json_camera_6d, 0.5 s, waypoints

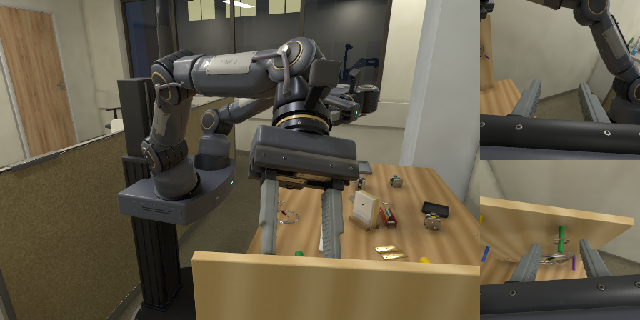R 59 85 286, -10 89 -44, -98 -15 -9, 52. L 186 -113 761, -83 30 -47, -55 -40 73, 50. Base. Camera 563, -2 -95 -32
{"right": {"position": [0.059, 0.085, 0.286], "rotation": [0.146, -0.428, -0.892, -0.984, -0.153, -0.087], "gripper": 0.052}, "left": {"position": [0.186, -0.113, 0.761], "rotation": [-0.031, -0.870, -0.493, -0.554, -0.395, 0.733], "gripper": 0.050}, "base": [0.000, 0.000, 0.000]}

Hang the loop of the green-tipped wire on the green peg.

{"right": {"position": [0.067, 0.035, 0.344], "rotation": [0.146, -0.427, -0.893, -0.984, -0.153, -0.088], "gripper": 0.070}, "left": {"position": [0.186, -0.113, 0.762], "rotation": [-0.031, -0.870, -0.493, -0.554, -0.395, 0.733], "gripper": 0.050}, "base": [0.000, 0.000, 0.000]}
